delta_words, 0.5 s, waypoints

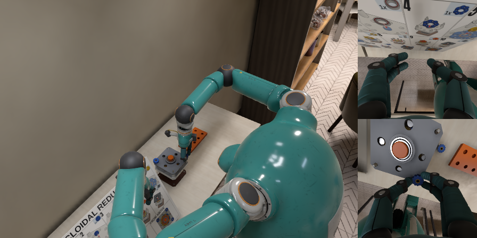R 6 956 789, 1 100 0, 21 0 98, 16, tips 0 -18 145, 12 15 147, -12 15 147. L -140 864 490, 1 100 0, 58 -1 81, 39, tips 0 29 145, 12 -27 147, -12 -27 147. Base. Camera 1082, -2 69 73, 100 2 0

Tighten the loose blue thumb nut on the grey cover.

R right 1 up 1 cw 10 close 15t500506498i500496499m500495498 L right 0 open 1t500500500i500500500m500501500 B500500500
